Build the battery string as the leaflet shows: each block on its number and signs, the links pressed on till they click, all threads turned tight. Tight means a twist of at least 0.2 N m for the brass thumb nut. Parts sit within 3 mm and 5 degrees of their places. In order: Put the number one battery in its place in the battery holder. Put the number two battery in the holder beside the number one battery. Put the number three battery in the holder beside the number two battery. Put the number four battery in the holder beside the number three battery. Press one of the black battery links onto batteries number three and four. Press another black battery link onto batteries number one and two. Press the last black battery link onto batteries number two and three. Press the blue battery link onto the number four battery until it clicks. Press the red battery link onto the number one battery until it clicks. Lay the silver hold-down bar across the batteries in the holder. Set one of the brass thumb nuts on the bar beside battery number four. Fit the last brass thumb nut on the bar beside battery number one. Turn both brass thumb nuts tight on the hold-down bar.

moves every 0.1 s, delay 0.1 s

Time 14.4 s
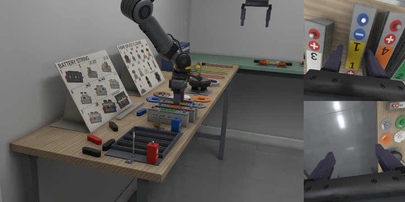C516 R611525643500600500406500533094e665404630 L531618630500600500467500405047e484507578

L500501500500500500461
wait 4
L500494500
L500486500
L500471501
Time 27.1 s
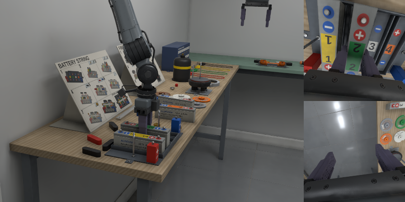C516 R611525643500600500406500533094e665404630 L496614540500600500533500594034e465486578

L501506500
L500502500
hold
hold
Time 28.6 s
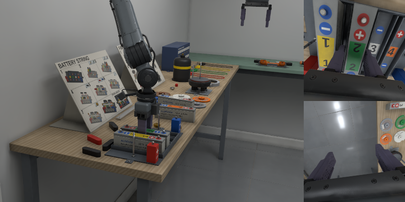C516 R611525643500600500406500533094e665404630 L496617540500600500533500594044e467488577

L500487500500500500508
L499476500
L501469502
L502471511
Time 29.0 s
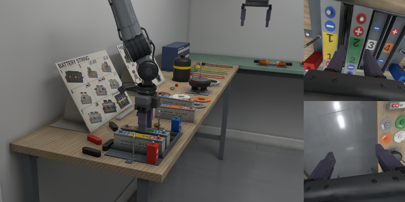C516 R611525643500600500406500533094e665404630 L496609540499600500533501594044e464484578

L506478522
L510488537500501500500
L513496549500502500500
L515500556
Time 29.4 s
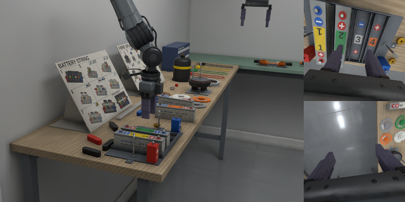C516 R611525643500600500406500533094e665404630 L500601553499600500534501594052e459478586

L516500558500501499500
L516500559
L515500559500501500500
L516500558500502500500
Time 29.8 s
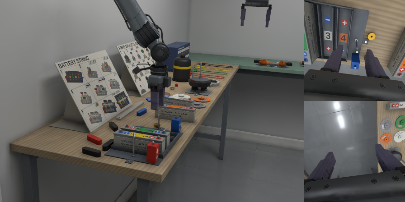C516 R611525643500600500406500533094e665404630 L508601578500600500536500593052e457476599

L516500559
L515501559500501500500
L515500559
L515500558500501500500
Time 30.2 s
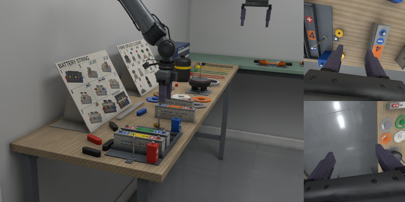C516 R611525643500600500406500533094e665404630 L516601605500600500538500593052e458476608

L515500558499502500500
L516500558499502500500e514517519
L516501558
L514503553500501500500
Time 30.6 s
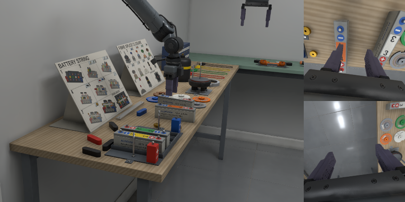C516 R611525643500600500406500533094e665404630 L524601631500600500540500592052e463482616

L512506545
L509509533500501500500
L506510520
L502507508
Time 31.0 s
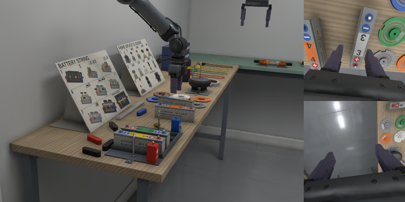C516 R611525643500600500406500533094e665404630 L529605649500600500541500591052e472492622

hold
hold
hold
L500503501500501500500
L500507502
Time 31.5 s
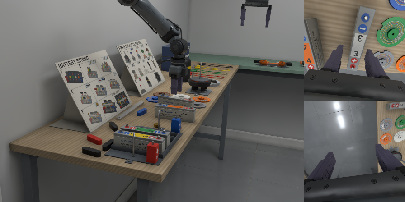C516 R611525643500600500406500533094e665404630 L530605650500600500541500591052e473492622

L501514504
L500519505500501500500
L500521504
L500520502500501500460
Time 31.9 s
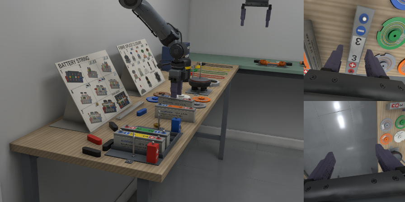C516 R611525643500600500406500533094e665404630 L530611651500600500542500591052e476495622

L500515501500501500460
L500509501500500500460
L500504501
hold
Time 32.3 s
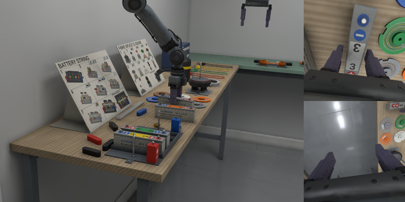C516 R611525643500600500406500533094e665404630 L530618652500600500543500590052e479499622

L499500500500500500460
L499500500500500500490
L499500500500500500490
L499500500500500500490
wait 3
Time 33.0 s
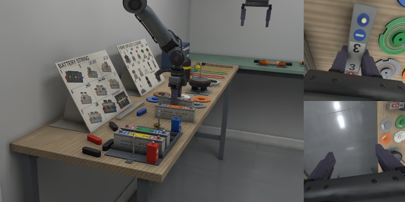C516 R611525643500600500406500533094e665404630 L530619652500600500543500590034e479499622

hold
L499493500
L499485499
L499470494
L497459483
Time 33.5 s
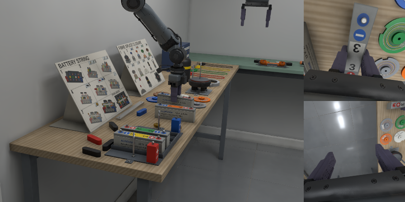C516 R611525643500600500406500533094e665404630 L529614651500600500543500590034e478498622

L491452466500499500500
L487454453500498500500
L485467444
L486481439499499500500
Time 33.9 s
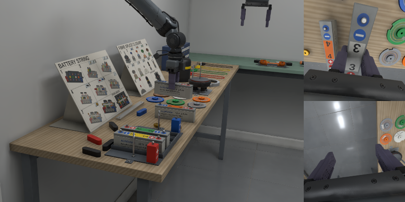C516 R611525643500600500406500533094e665404630 L524595635500600501541500591034e465483619

L486491438499498500500
L485496439500498500500
L484497438500498500500
L484498437
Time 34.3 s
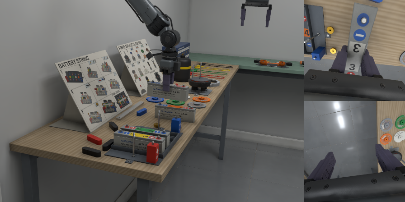C516 R611525643500600500406500533094e665404630 L517592608499600500538500592034e457471614

L484498437500498500500
L484498438500498500500
L484498438499498500500
L484498439
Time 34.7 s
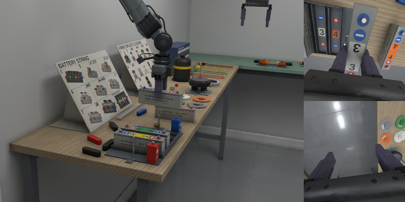C516 R611525643500600500406500533094e665404630 L508592580500600500536500593034e455469605

L485500442500498500500
L487504449
L491507463
L495508478
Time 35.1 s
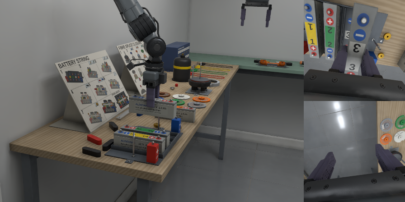C516 R611525643500600500406500533094e665404630 L502594556500600500534500594034e456473592

L497505491500499500500
hold
hold
L500497500
hold
